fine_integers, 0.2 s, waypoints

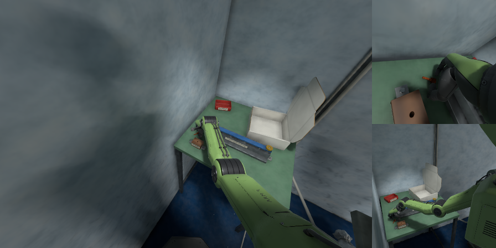R 712 -71 6, 0 0 -100, 98 18 0, 14, tips 18 27 106, 17 68 107, 6 43 74, -10 40 66. Base. Head 1 45. Camera 131 1 676, 70 1 -71, 2 -100 0
71218,-7057,620,-20053,-24138,20,1393,1756,2673,10633,1743,6790,10733,600,4341,7420,-1014,4026,6617,0,0,0,161,7899

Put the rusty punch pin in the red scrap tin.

71225,-7065,-492,-20031,-24154,6,1400,1760,2664,10634,1728,6739,10744,593,4340,7418,-1014,4027,6647,8,0,-2,161,7899
